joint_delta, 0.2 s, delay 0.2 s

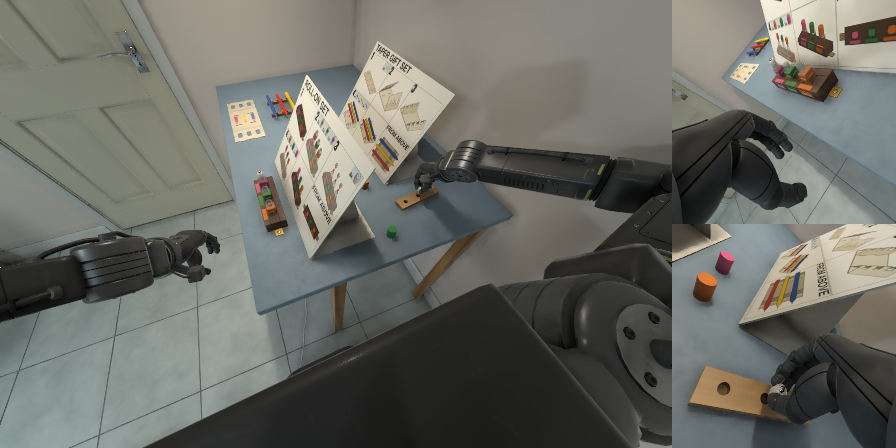R joints 106 89 -128 111 50 -44 57, 463 -449 47, 0 0 -100, 97 -26 0, 8, tips 14 29 103, 19 49 105, 5 50 105, -8 34 50, -17 33 45. L joints 108 55 -125 137 43 -56 80, 423 141 99, 0 0 -100, -94 33 0, 36, tips 13 -15 104, 20 -63 105, 6 -63 105, -8 -34 55, -18 -32 50. Torso joints 720. Base. Camera 119 -29 540, 53 -22 -82, -38 -92 0

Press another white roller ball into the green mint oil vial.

R502502502501503497496492t499514495i498494498m499490496r500501499l500501498 L500500500500500500500499t500500500r500500500l501500500
